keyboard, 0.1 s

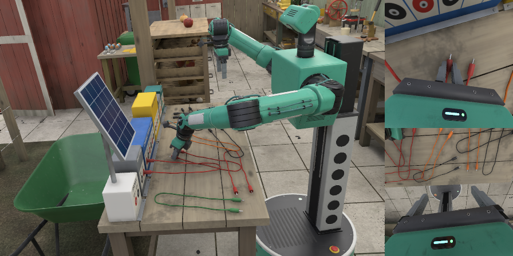R 107 439 1494, 0 100 0, -12 0 99, 110. L -136 755 1274, -38 91 19, 46 1 89, 13. Base. Camera 1610, -3 44 90, 100 8 0

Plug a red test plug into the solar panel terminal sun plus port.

L> r11 x13
